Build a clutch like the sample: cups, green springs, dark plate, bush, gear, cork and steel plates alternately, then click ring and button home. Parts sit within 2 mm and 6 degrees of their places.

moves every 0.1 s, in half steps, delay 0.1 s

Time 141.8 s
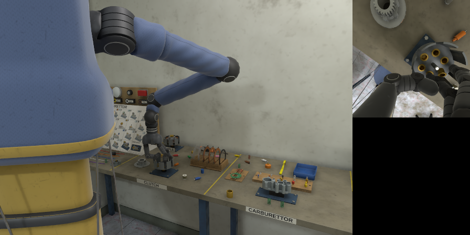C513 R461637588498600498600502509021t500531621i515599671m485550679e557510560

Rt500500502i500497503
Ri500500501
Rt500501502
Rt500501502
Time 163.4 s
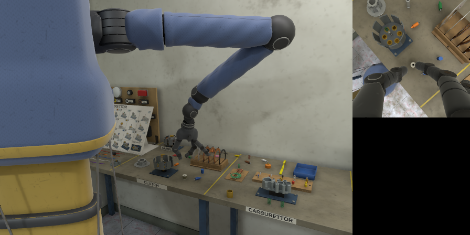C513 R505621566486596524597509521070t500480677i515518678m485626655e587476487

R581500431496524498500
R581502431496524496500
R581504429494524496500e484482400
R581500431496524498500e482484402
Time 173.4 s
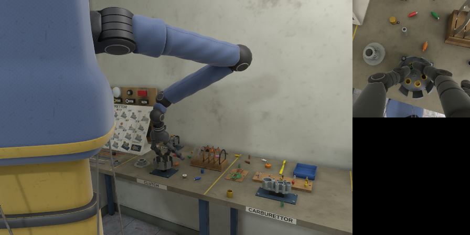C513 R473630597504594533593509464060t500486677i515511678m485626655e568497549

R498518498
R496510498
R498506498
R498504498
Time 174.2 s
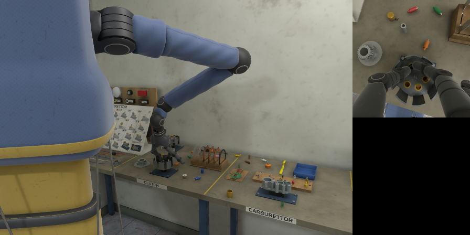C513 R473635597504594533593509464060t500487676i515512678m485626655e567500549

R498508498t500499501i500491496
Rt500502499i500489495
Rt500506498i500489495
Rt500509496i500489495
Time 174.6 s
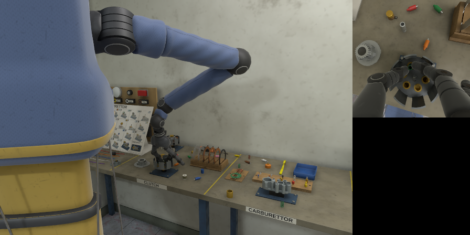C513 R474637597504594533593509464063t500482678i515509677m485626655e567501549

R496498498
hold
Rt500505498i500499500
Rt500507498i500498501
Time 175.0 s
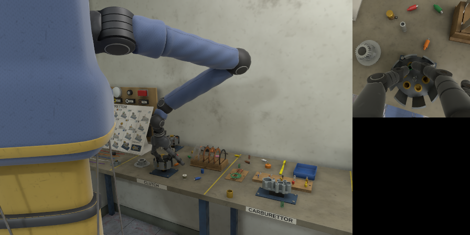C513 R473637597504594533593509464061t500484677i515509676m485626655e567501549

R498496496t500509497i500497500
Rt500509497i500493498
Rt500508497i500489496
Ri500488495
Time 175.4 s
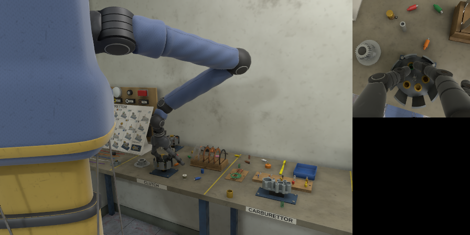C513 R473637597504594533593509464060t500487676i515513679m485626655e567501549

hold
hold
Rt500492499i500507500
Rt500494498i500506500
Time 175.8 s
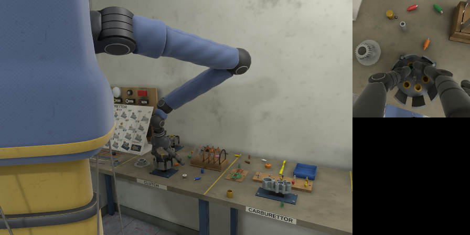C513 R473637597504594533593509464060t500487676i515513679m485626655e567501549

Rt500494498i500506500
Rt500496500i500504500
Rt500498502i500501500
Rt500500502
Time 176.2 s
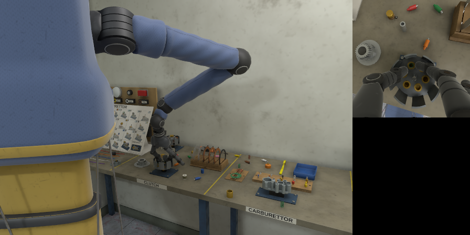C513 R473637597504594533593509464070t500480675i515519679m485626655e567501549

hold
Rt500502501i500499500
Rt500502501
Rt500502500
hold
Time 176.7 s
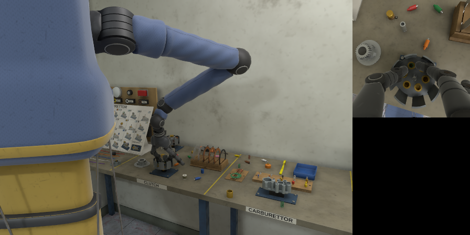C513 R473636597504594533593509464069t500481677i515519679m485626655e567501549

Rt500500499
Rt500499499
R498492496t500497499
R496464496t500497499
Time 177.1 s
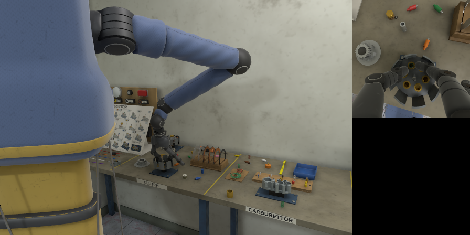C513 R474637597504594533593509464069t500481676i515518679m485626655e567501549

R500436496t500498500
R516422484t500500501
R535426469498502500500t500501501e535450445
R557456449496504500500
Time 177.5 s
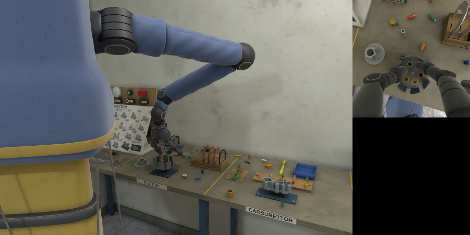C513 R476623594504594533593509464071t500479676i515518679m485626655e570495545

R575486435496504498500
R581500429496506500500
R583502427496506500500
R581502429496504500500
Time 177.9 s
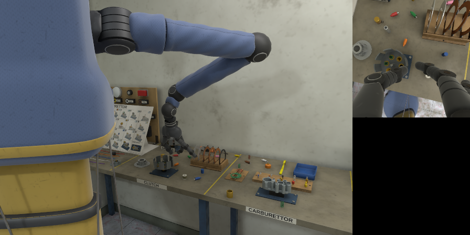C513 R493620581505595530591508460070t500480677i515518679m485626655e580487525

R581502429496504500500
R581502429496504500500
R581502429496506500500
R581502429498506500500
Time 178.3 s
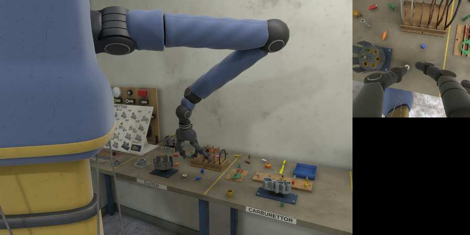C513 R511621566506596527590506457070t500480677i515518679m485626655e586478500

R581502429498504500500
R581500429496504500500e500458394
R583500429496506500500e494460398
R581502431496506500500e490458406
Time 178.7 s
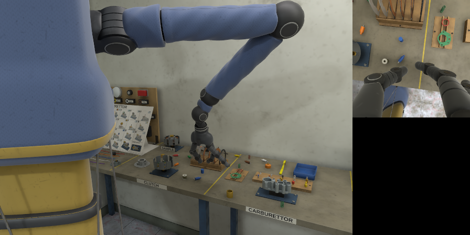C513 R529622551507597524588505453070t500480677i515518679m485626655e587468477

R581502427496504500500
R581500429496504500500
R579500429496506500500e485460434
R581502431496506498500e485466438
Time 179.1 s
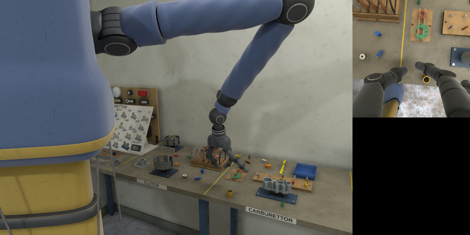C513 R548623536507598521587504450070t500480677i515518679m485626655e585458458

R581502431496504498500e483474444
R581502429496504500500
R581500431498506500500
R581500431496506500500e487474468
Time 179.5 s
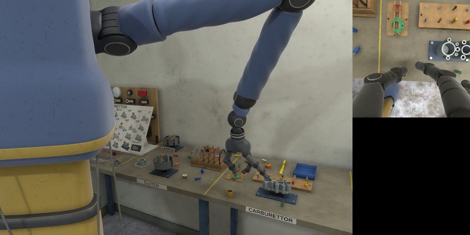C513 R566624521508598519585503447070t500480677i515518679m485626655e581451445

R579502431496504500500e487484468
R581502431496506498500e489486472
R581502431496506498500e492488484
R581502431496504500500e494490488
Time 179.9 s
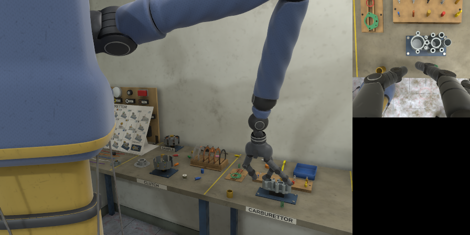C513 R584625506509598516582502443070t500480677i515518679m485626655e578446437

R577506435496504500500e496498492
R565530445496504498500e513508534
R547554461496504498500e532514589
R524562482e538522611
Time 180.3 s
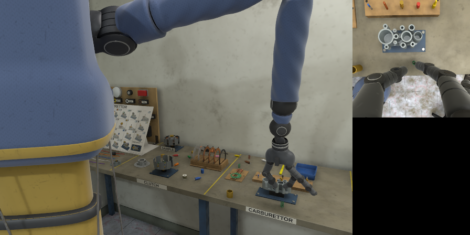C513 R600630493509599513581501441070t500480677i515518679m485626655e577444437

R506556496e532528605
R496532502e519520564
Re508512526
hold
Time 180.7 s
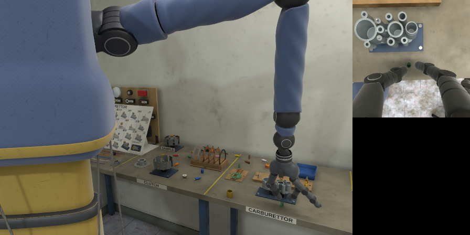C513 R603640492509599512580500441070t500480677i515518679m485626655e583448455

hold
hold
hold
R500500504
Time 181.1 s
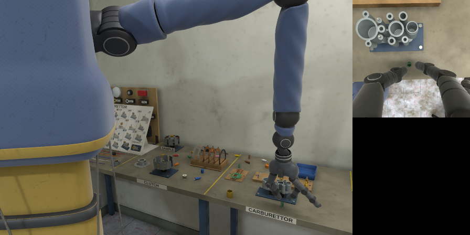C513 R602640492509599512580500441070t500480677i515518679m485626655e583447455

hold
R498498502
hold
hold
R494506504e508514526
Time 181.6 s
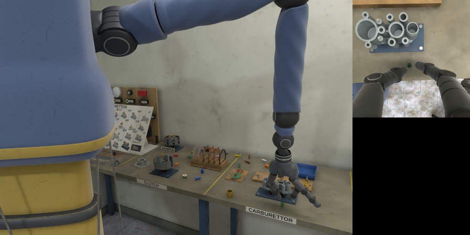C513 R603640492509599512580500441070t500480677i515518679m485626655e583448456

R492516506e511522540
R492518506e511524542
R496514504e509522538
R498512500e507518534
